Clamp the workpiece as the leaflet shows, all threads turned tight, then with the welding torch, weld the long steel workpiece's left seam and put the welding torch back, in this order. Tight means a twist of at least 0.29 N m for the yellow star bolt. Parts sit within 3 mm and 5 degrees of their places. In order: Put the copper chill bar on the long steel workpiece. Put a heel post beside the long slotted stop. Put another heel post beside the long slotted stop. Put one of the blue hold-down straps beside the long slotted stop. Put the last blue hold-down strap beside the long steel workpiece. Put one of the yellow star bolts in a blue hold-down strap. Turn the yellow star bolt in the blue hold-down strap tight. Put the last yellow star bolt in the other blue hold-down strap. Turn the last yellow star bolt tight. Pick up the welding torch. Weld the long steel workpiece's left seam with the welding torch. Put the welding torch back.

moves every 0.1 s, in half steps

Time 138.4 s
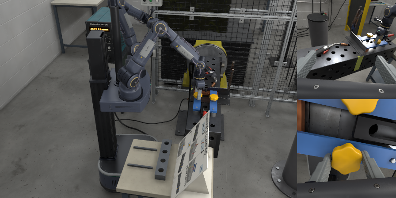C533 R573748638500600500510500400061e513642654 L525686764573530439438494422110e442630744

hold
R498500499500494500500
R498500499500454500500
R497500498500412500500
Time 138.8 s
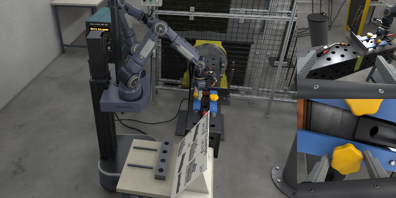C533 R573748638500600500514500401063e514641652 L525686764573530439438494422110e442630744

R497498498500388500500
R498498499500384500500
R498498499500382500500
R498498499500386500500
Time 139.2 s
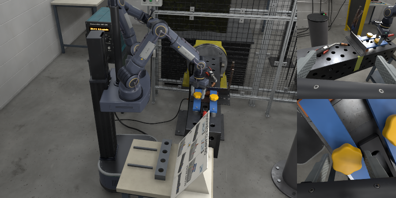C533 R573748638500600499586500449063e513639643 L525686764573530439438494422110e442630744

R498498499500384500500
R498498499502386501500
R498500499502386501500
R498500499500386500500
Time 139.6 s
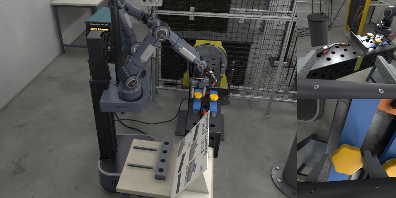C533 R573748638500600500595500531063e514639633 L525686764573530439438494422110e442630744

R498498499500386500500
R498498499500384500500
R498498499500384500500
R498500499500382500500
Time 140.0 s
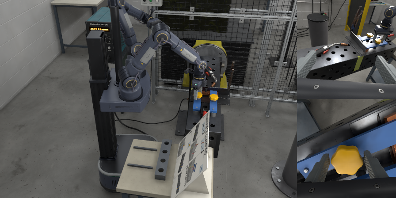C533 R573749638500600499550500586063e514640625 L525686764573530439438494422110e442630744

R498498499500384500500
R498498499500384500500
R497498501499382502500
R498500499499386502500
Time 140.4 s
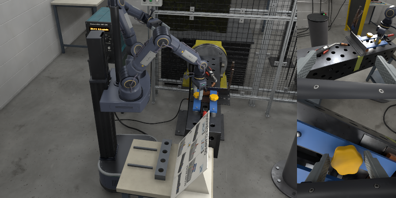C533 R573748638500600500459501591063e515641617 L525686764573530439438494422110e442630744

R498500499500386500500
R498500499500384500500
R497498501500386500500
R497498501500382500500
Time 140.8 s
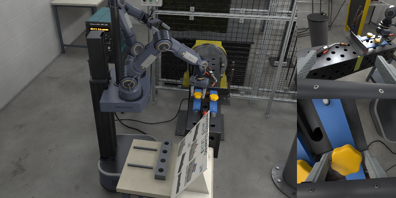C533 R573748638500600499409500542063e516644611 L525686764573530439438494422110e442630744

R498500499500382500500
R498500499500382500500
R498498499500386500500
R497498501500384500500
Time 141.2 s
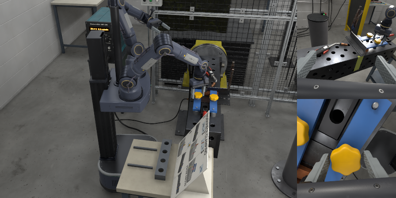C533 R573749638500600500408500460063e516647605 L525686764573530439438494422110e442630744

R497498501500384500500
R498500499500382500500
R498500499500382500500
R498500499500392500500
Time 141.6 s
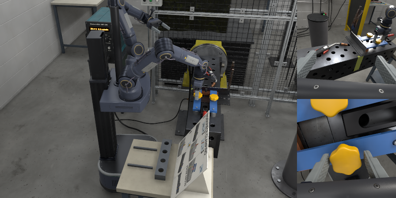C533 R573749638500600500478500402063e517650600 L525686764573530439438494422110e442630744

R497498501500430500500
R497498501500474500500
hold
R498498499500500500500
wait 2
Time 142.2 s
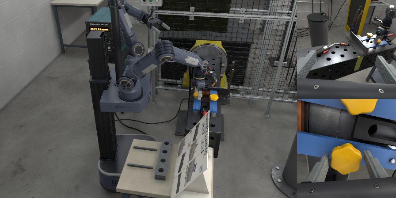C533 R573748638500600500510500400063e518652598 L525686764573530439438494422110e442630744

R497498501500500500460
R497500501500500500460
R497500501500500500460
hold
R498498499500500500460
R498498499500500500490
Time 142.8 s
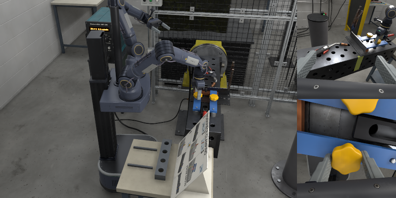C533 R573749638500600500510500400053e518652598 L525686764573530439438494422110e442630744

R498498499500508500490
R498498499500546500490
R498498499500590500500
R498498499500610500500
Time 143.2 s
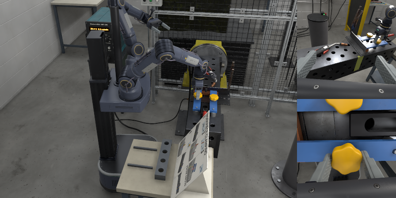C533 R573749638500600500489500401053e517650600 L525686764573530439438494422110e442630744

R499498497498618499500
R499498497498618499500
R498498496498616499500
R498498496498618499500
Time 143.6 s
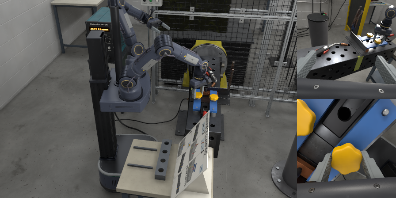C533 R573749638500600500413500450053e517647605 L526686764573530439438494422110e442630744

R498498496498618499500
R496498495498618499500
R496498495498618499500
R496498495498616499500
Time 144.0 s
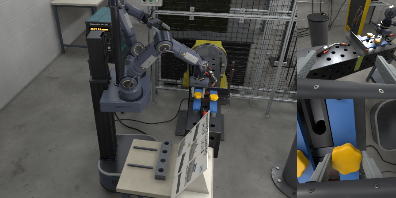C533 R574749638500600500405500531053e516644611 L526686764573530439438494422110e442630744

R496498495498618499500
R493498496498616499500
R493498496498618499500
R493498496498618499500
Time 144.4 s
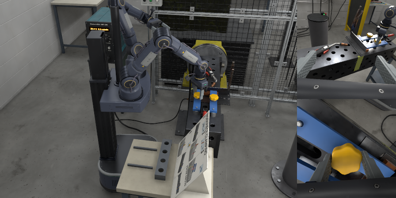C533 R574749638500600500461500592053e515642618 L526686764573530439438494422110e442630744

R492498497498616499500
R492498497498618499500
R492498497500614500500
R494498498500616500500
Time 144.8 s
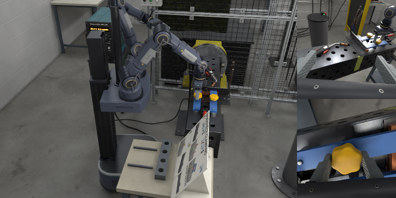C533 R574749638501600500532500595053e515640625 L526686764573530439438494422110e442630744

R493498500500618500500
R493498500500614500500
R493498500500618500500
R494498501500618500500
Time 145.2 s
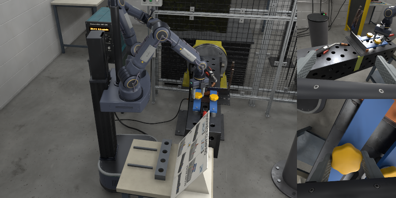C533 R574749638500600499595500531053e514639633 L526686764573530439438494422110e442630744

R494498501500618500500e497500537
R494498501500614500500
R494498501501616498500
R497498501501616498500
